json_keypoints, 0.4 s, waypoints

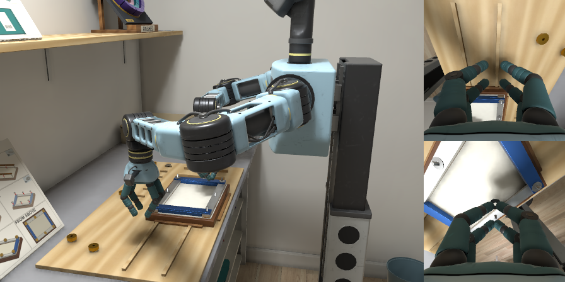R 322 -29 929, -3 3 -100, -67 -74 0, 2, tips 19 -8 131, 19 11 131, -19 6 130, -19 -6 130. L 424 266 941, 0 0 -100, 100 1 0, 19, tips 18 17 131, 19 -18 131, -19 -17 131, -19 17 131. Base. Camera 56 1143 1403, 20 -94 -29, -98 -21 0
{"right": {"points": [325.7, -31.7, 1048.8, 329.9, -20.4, 928.9, 314.9, -36.9, 928.9], "thumb": [18.5, -7.8, 131.1], "index": [18.6, 10.6, 131.5], "middle": [-18.6, 5.6, 130.1], "ring": [-18.6, -5.8, 130.1]}, "left": {"points": [424.3, 266.4, 1060.7, 443.5, 266.1, 940.6, 404.8, 265.9, 940.7], "thumb": [18.3, 17.4, 131.1], "index": [18.6, -17.6, 131.3], "middle": [-18.6, -17.3, 131.0], "ring": [-18.6, 17.4, 131.3]}, "base": [0.0, 0.0, 0.000]}

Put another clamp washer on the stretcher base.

{"right": {"points": [269.3, 7.5, 1029.1, 268.5, 19.2, 909.2, 258.5, 1.6, 909.3], "thumb": [18.5, 1.7, 126.8], "index": [18.6, -3.8, 124.5], "middle": [-18.6, -4.4, 125.0], "ring": [-18.6, 4.3, 125.0]}, "left": {"points": [424.2, 267.1, 1060.1, 443.7, 266.7, 940.1, 404.6, 266.5, 940.1], "thumb": [18.3, 17.6, 131.1], "index": [18.6, -17.6, 131.4], "middle": [-18.6, -17.3, 131.2], "ring": [-18.6, 17.1, 131.6]}, "base": [0.2, 0.1, 0.000]}
